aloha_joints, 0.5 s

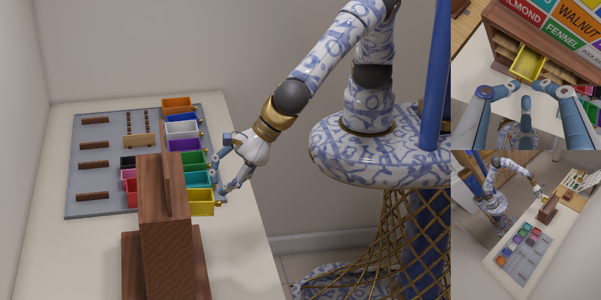R joints -77 35 -36 94 -15 33 152, 512 389 1039, 60 1 -80, 0 -100 -2, 23, tips 0 -20 147, 17 10 146, -17 10 146. Torso joints 558. Base. Camera 634 1663 1871, -9 -86 -50, -99 12 -3
[-1.351, 0.604, -0.622, 1.638, -0.256, 0.571, 2.654, 0.16, 0.000, -0.020, 0.147, 0.017, 0.010, 0.146, -0.017, 0.010, 0.146, 0.558, 0.000, 0.000, 0.000]

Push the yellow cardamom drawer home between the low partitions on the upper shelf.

[-1.568, 0.767, -0.862, 1.707, -0.213, 0.396, 2.736, 0.16, 0.000, -0.019, 0.147, 0.017, 0.009, 0.147, -0.017, 0.010, 0.146, 0.558, 0.000, 0.000, 0.000]
